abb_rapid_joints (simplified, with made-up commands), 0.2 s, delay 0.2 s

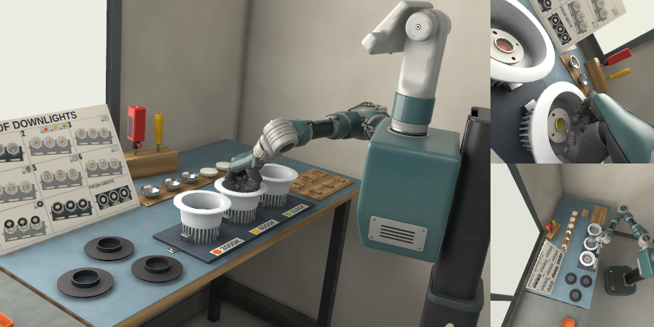R joints 70 71 -78 131 40 -86 60, 464 -273 74, -3 -29 -96, 100 -9 0, 4, tips 17 33 106, 18 61 108, 6 43 74, -10 41 66, -21 39 59. Torso joints 642. Base. Camera 1 1110 664, 30 -89 -33, -93 -35 9
MoveAbsJ [69.9,71.4,-78.1,130.9,40.3,-86.2,60.3], v10, fine, tool0;
g_MoveTo 4.1;
Set_thumb [17.4,33.1,106.2];
Set_index [18.2,61.4,108.2];
Set_middle [6.5,43.1,73.6];
Set_ring [-9.9,40.5,65.9];
Set_little [-21.4,39.4,59.5];
Set_torso [642.3];
Set_base [0.0,0.0,0.0];

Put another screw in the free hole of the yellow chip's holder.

MoveAbsJ [73.8,78.1,-72.5,128.8,49.2,-85.2,53.2], v300, fine, tool0;
g_MoveTo 6.9;
Set_thumb [17.4,31.1,106.2];
Set_index [17.2,63.4,107.2];
Set_middle [6.5,43.2,72.9];
Set_ring [-10.0,40.5,66.0];
Set_little [-21.2,39.4,59.6];
